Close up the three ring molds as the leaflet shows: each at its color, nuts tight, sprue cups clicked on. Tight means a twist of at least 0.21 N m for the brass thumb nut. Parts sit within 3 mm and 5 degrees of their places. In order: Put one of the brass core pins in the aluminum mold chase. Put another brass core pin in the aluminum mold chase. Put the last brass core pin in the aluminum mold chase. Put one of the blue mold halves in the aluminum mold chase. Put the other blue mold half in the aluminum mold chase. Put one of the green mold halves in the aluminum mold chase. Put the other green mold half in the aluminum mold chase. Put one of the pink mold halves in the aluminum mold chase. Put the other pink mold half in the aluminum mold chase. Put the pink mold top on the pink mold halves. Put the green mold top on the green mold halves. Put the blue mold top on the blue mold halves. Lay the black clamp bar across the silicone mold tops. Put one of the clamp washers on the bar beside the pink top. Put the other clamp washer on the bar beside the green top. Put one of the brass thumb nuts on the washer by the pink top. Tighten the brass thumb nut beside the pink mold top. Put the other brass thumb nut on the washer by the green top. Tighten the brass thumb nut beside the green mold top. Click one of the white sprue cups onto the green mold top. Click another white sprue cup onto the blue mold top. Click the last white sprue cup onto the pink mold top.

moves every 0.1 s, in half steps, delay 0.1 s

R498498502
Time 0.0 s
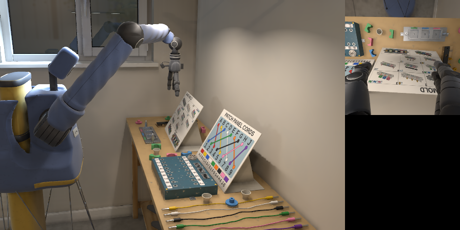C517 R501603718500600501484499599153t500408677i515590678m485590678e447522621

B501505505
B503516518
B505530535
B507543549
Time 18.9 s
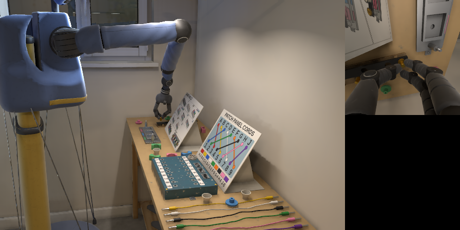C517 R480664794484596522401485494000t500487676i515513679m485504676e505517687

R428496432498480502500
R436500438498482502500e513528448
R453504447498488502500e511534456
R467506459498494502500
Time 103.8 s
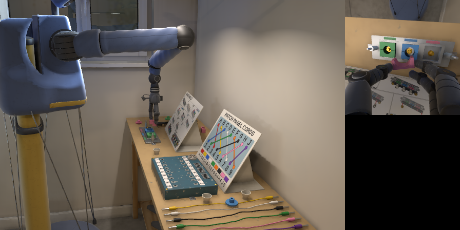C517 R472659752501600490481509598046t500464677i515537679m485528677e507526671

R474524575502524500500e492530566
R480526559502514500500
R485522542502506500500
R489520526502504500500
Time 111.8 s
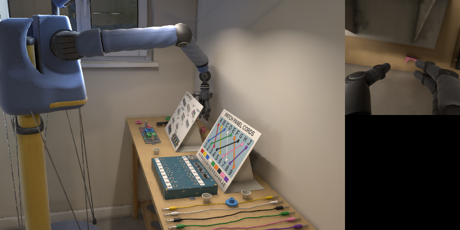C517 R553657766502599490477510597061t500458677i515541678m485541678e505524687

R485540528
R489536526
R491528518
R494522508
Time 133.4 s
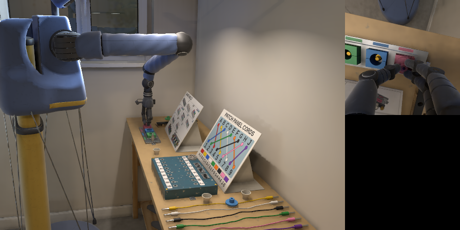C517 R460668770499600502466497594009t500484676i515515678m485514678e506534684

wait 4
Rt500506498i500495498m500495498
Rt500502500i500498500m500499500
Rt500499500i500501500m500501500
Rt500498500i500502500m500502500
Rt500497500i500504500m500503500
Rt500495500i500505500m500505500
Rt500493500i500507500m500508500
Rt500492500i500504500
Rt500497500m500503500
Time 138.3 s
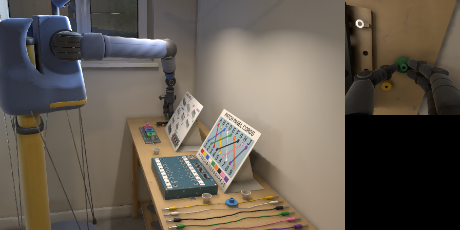C517 R496676840496599510468490594024t500476676i515522678m485522678e488545732

hold
Rt500503500i500496500m500496500
Rt500504500i500495500m500495500
Rt500504500i500495500m500495500
Rt500504500i500495500m500495500
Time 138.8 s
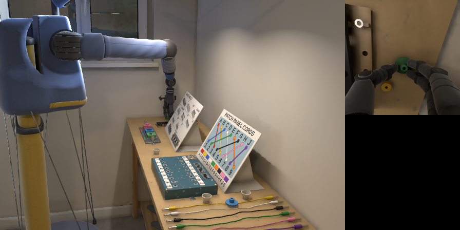C517 R496676840496599510467490594020t500478676i515520678m485520678e488546732

Rt500504500i500495500m500495500
Rt500504500i500495500m500495500
Rt500499500i500500499m500495500
Rt500502499i500498499m500499499
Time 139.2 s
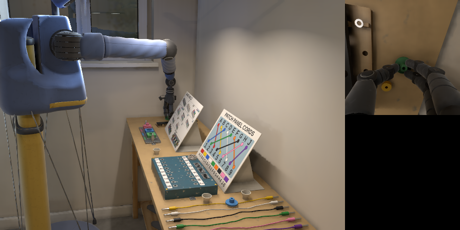C517 R496676840496599510467490594013t500480677i515516679m485515678e488546732

Rt500506498i500496499m500498499
Rt500510497i500493498m500496498
Rt500509497i500494498
hold
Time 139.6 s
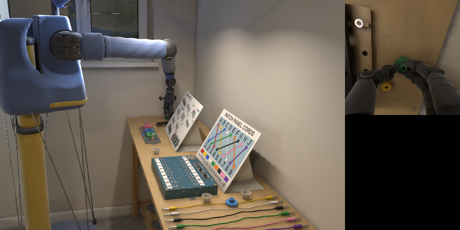C517 R496676840496599510467490594011t500481677i515515678m485514678e488546732

hold
R496486500
R496474500
R496462496t500509496i500494498e502478496
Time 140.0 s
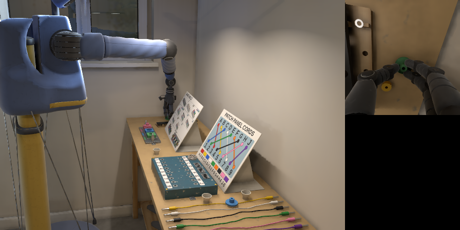C517 R496676840496599510467490594011t500481677i515514678m485513678e488546732

R494458486e508474488
R491454468m500496498e519470471
R487458452e525470457
R482462436498500500500t500510496i500493498m500495498
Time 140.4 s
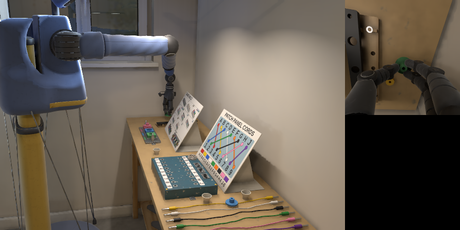C517 R495667836497599510467490594011t500481677i515514678m485513678e491539727

R478468425496500500500t500511496i500492497m500494498
R476476413496500500500
R473480403496500500500
R471488399496500500500e528484423
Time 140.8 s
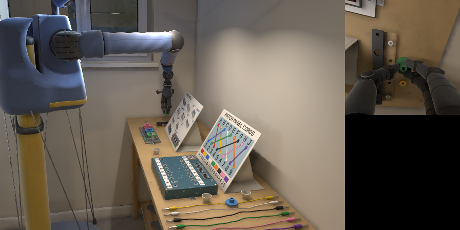C517 R491661820497600509467491594010t500481677i515514678m485512677e498533713

R471492395494500500500e524482425
R471492397494498500500e522490425
R471494397e520490423
R471498397494500500500
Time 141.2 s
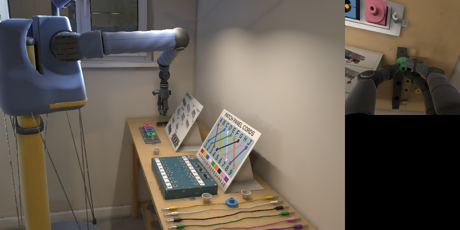C517 R485659798498600507467493594010t500481677i515514678m485512677e503529695

R471498397494500500500
R473498397494500500500
R473498399
R471498399496500500500e506494428
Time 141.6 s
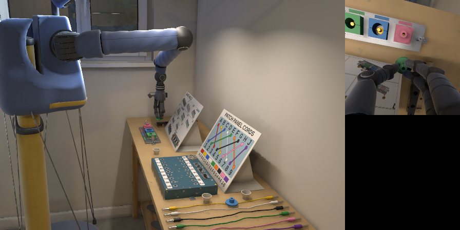C517 R479659775499600504467496594010t500481677i515514677m485512677e507527678

R471498397494500500500e504490430
R471500397494498500500e504496424
R471502399e500502424
R475504409496500500500
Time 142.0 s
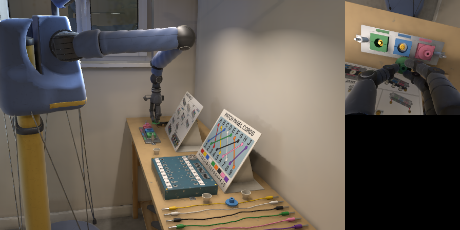C517 R473659753499600502466498594010t500481677i515514677m485512677e508525661

R478504421496500500500
R482508440
R485516456
R491518474
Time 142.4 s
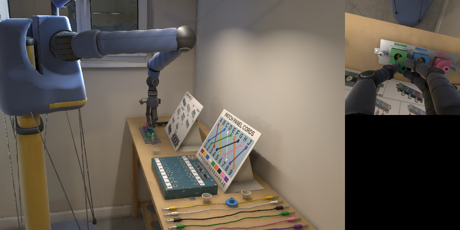C517 R469660737500600501466499594010t500481677i515514677m485512677e508527647

R494516486498500500500
R496512494
R496508500
hold
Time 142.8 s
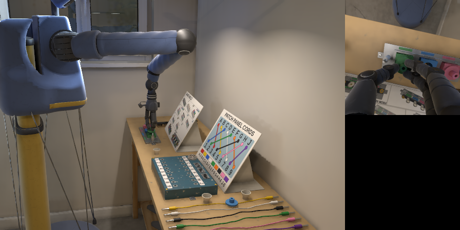C517 R468664731500600500466500594010t500481677i515514677m485512677e508530645

hold
R498498500
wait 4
R496502500
R496504500
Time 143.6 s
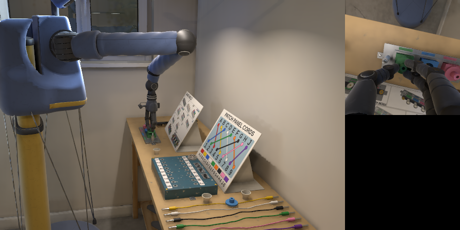C517 R468665731500600499466500594010t500481677i515514677m485512677e508530645

R498506500
R498504500
R496502500
R496500502
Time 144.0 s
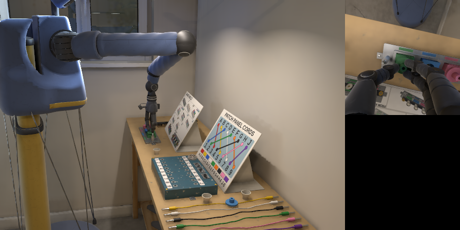C517 R468667731500600499466500594010t500481677i515514677m485512677e508531645

R496502502
R498504500e500500496
R498504500
R498504502
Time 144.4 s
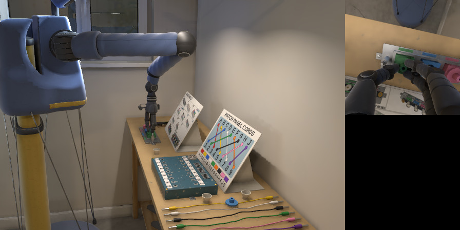C517 R468668731500600499466500594010t500481677i515514677m485512677e508532646

R496506502
R496506500
hold
hold
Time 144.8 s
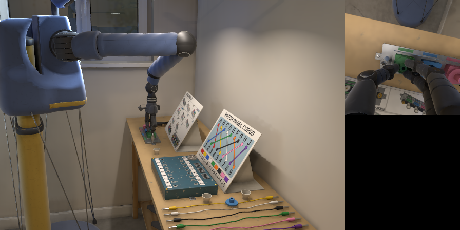C517 R468669731500600499466500594010t500481677i515514677m485512677e508532646

R498498500
hold
hold
hold
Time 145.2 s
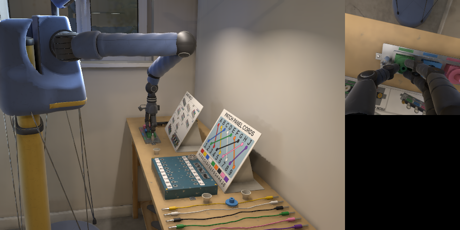C517 R468669731500600499466501594010t500481677i515514677m485512677e508532646

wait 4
Rt500510496i500493498
Rt500506497i500497499m500499499
Rt500500499i500504500m500506501
Rt500496500i500508501m500510501
Rt500495500i500508501m500510501
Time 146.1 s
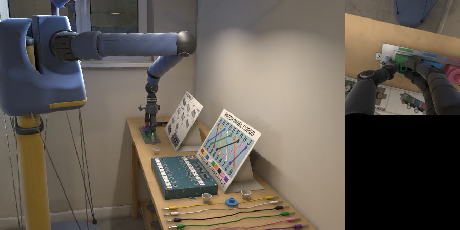C517 R468669731500600499466500594011t500481677i515515678m485513677e508532646

Ri500508501m500510501
Rt500498500i500507501m500507501
Rm500506501
R498496502
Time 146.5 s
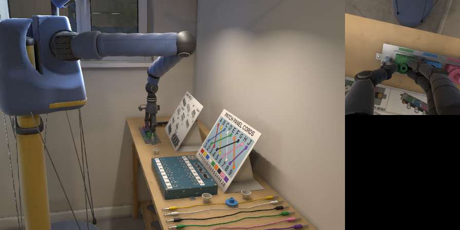C517 R468669731500600500466500594025t500476677i515523678m485523678e508532646

R496488502i500503500
R498478498i500500499m500499500
R502470490i500498500m500497500
R507466480i500497500
